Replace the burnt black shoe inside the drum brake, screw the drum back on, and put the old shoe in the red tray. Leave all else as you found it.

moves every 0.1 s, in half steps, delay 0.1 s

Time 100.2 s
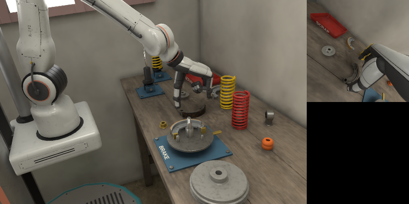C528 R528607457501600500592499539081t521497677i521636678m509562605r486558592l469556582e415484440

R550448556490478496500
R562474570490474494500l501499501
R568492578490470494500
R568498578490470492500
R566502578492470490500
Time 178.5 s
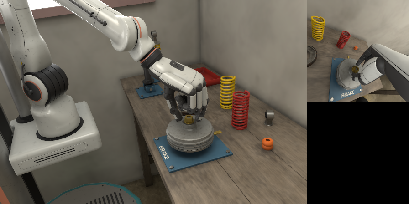C528 R515595404503600499597497474020t522538677i522596678m509562605r486557593l470556584e395483441

R500498500500476500500
R500500502502476500500
R500500500502474500500
R498500500500466498500
R500498500500456498500
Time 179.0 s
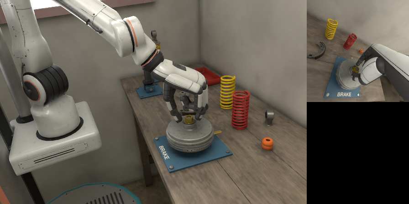C528 R515595404503600500600497498020t522538677i522596678m509562605r486557593l470556584e399483440

R500500498502450500500
R500500498502446500500
R500500500502434500500
R500500500502420500500
R500502498502408502500
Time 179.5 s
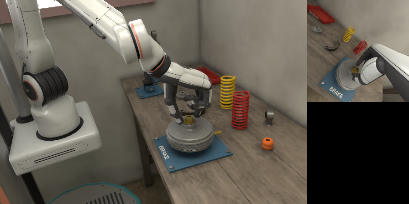C528 R515595404504600502589496546020t522538677i522596678m509562605r486557593l470556584e409484433

R498502498502400502500
R498502498502396502500
R500502498502394504500
R500502498500414504500
R500502500500458504500
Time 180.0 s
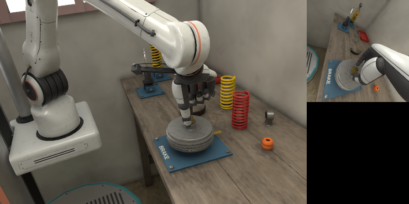C528 R515595404503600504514495599020t522538677i522596678m509562605r486557593l470556584e433493418

hold
R496500500500498504500
hold
hold
Rt500506500i500496500
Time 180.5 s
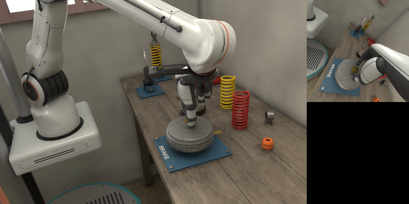C528 R515595404500600505495495600020t522538677i522596678m509562605r486557593l470556584e439496416

hold
Rt500506500i500496500
Rt500505500i500496500
Rt499505500i500496500
Rt499500500i500496500
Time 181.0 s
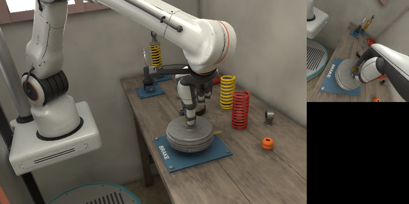C528 R515595404500600505495495600011t522545677i522591678m509562605r486557593l470556584e439496416

Ri500495500
Ri500495500
Ri500498500
Rt501508498i501496498m500500499
Rt501515496i502490496m500500495r499500496l501500496
Rt501519495i502485495
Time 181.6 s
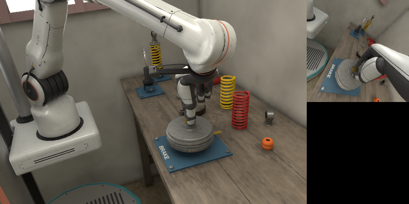C528 R515595404500600505495495600008t521545677i522586678m509562605r486557593l470556584e439496416

R498498502500520500500t501517495m500500495r500500496l501501496
R498498502500560500500m500500496r500500496l501501496
R496498502500590500500m500500496r500501496
R496498502500602500500m500500496r500501496l500501497
R496498502498602498500t502516495m500500496r500501496l500501497
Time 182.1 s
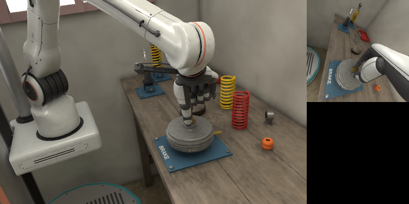C528 R515595404500600504533496594005t521547676i522585678m509563598r486557586l470557578e430491419

R496498502498598498500t503516495m500500496r500501496l500501497
R496498502498592498500m500500496r500501497l500501497
R496498502496576496500m500500496r499501497
R496498502496562496500
R498500502496556498500m500501498r499502499l500501499
